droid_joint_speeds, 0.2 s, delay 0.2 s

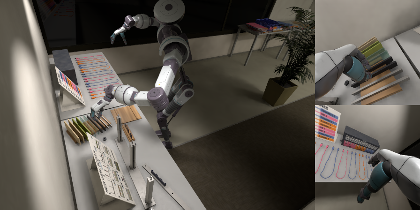R joints 21 86 9 132 -113 71 -136, 562 -406 351, 0 0 -100, 100 0 0, 119, tips 21 -14 152, 30 130 154, 6 130 155. L joints 71 72 -75 114 20 -75 100, 653 475 78, 12 10 -99, -73 -66 -15, 13, tips 22 -41 153, 29 -74 155, 6 -75 155. Torso joints 480. Base. Camera 309 1618 1150, -9 -77 -63, -100 5 8

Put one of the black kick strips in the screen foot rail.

[0.00, 0.03, -0.05, -0.01, -0.01, -0.04, 0.02, 0.00, 0.000, 0.000, 0.000, 0.000, 0.000, 0.000, 0.000, 0.000, 0.000, 0.05, -0.05, -0.15, -0.11, -0.05, 0.08, 0.08, 0.89, 0.000, 0.000, 0.000, 0.000, 0.000, 0.000, 0.000, 0.000, 0.000, 0.006, 0.000, 0.000, 0.00]
